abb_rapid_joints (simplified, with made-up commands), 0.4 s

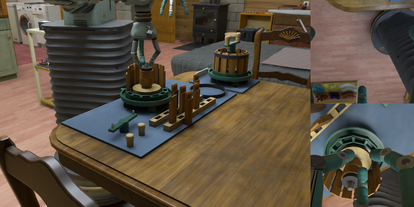R joints 119 75 -121 112 -116 102 6, 403 -430 920, 1 0 -100, -100 5 -1, 28, tips 0 -22 147, 19 11 147, -19 11 147. L joints 119 44 -99 116 -103 111 -56, 414 197 1044, 0 0 -100, 0 -100 0, 142, tips 0 82 147, 71 -41 147, -71 -41 147. Torso joints 309. Base. Camera 664 -1477 1186, -19 91 -37, 98 20 -1
T_ROB_R: MoveAbsJ [119.1,74.8,-120.8,111.7,-116.2,101.9,5.9], v10, fine, tool0;
T_ROB_R: g_MoveTo 27.6;
T_ROB_R: Set_thumb [0.0,-22.0,146.9];
T_ROB_R: Set_index [18.7,10.6,146.6];
T_ROB_R: Set_middle [-18.8,11.3,146.9];
T_ROB_L: MoveAbsJ [118.6,44.0,-99.3,115.8,-103.0,110.8,-55.6], v10, fine, tool0;
T_ROB_L: g_MoveTo 142.1;
T_ROB_L: Set_thumb [0.0,82.0,146.6];
T_ROB_L: Set_index [71.1,-41.1,146.5];
T_ROB_L: Set_middle [-71.1,-41.0,146.5];
Set_torso [308.7];
Set_base [0.0,0.0,0.0];

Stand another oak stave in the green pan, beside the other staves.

T_ROB_R: MoveAbsJ [109.4,66.4,-118.9,83.5,-110.0,94.6,2.3], v300, fine, tool0;
T_ROB_R: g_MoveTo 27.8;
T_ROB_R: Set_index [18.9,10.6,146.5];
T_ROB_R: Set_middle [-18.9,11.5,146.9];
